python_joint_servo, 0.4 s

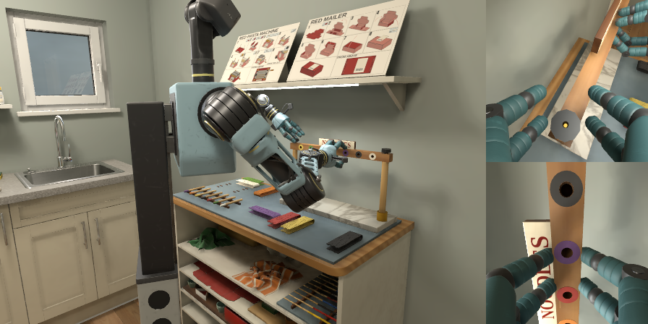R joints 41 -4 -65 75 -46 -34 -100, 600 184 1146, 87 50 1, 1 1 -100, 21, tips 18 -18 131, 19 19 131, -19 19 131, -19 -18 130. L joints -9 76 20 102 105 -62 55, 516 394 1188, 59 -47 -66, -62 -78 1, 41, tips 19 29 131, 19 -28 131, -19 -29 131, -19 28 131. Torso joints 841. Base. Camera -85 -911 1368, 25 95 -20, 96 -26 -2
right.servo_j([0.722, -0.062, -1.139, 1.305, -0.804, -0.593, -1.751])
right.gripper.move(0.021)
right.move_thumb(0.018, -0.018, 0.131)
right.move_index(0.019, 0.019, 0.131)
right.move_middle(-0.019, 0.019, 0.131)
right.move_ring(-0.019, -0.018, 0.130)
left.servo_j([-0.158, 1.331, 0.353, 1.777, 1.835, -1.076, 0.960])
left.gripper.move(0.041)
left.move_thumb(0.019, 0.029, 0.131)
left.move_index(0.019, -0.028, 0.131)
left.move_middle(-0.019, -0.029, 0.131)
left.move_ring(-0.019, 0.028, 0.131)
torso.move(0.841)
base.move(0.000, 0.000, 0.000)

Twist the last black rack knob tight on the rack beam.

right.servo_j([0.723, -0.064, -1.141, 1.294, -0.804, -0.588, -1.750])
right.gripper.move(0.006)
right.move_thumb(0.018, 0.014, 0.114)
right.move_index(0.020, -0.026, 0.099)
right.move_middle(-0.018, -0.025, 0.101)
right.move_ring(-0.018, 0.028, 0.092)
left.servo_j([-0.333, 1.424, 0.412, 2.200, 0.873, -1.107, 2.444])
left.gripper.move(0.035)
left.move_thumb(0.019, 0.026, 0.130)
left.move_index(0.019, -0.025, 0.130)
left.move_middle(-0.019, -0.026, 0.130)
left.move_ring(-0.019, 0.025, 0.130)
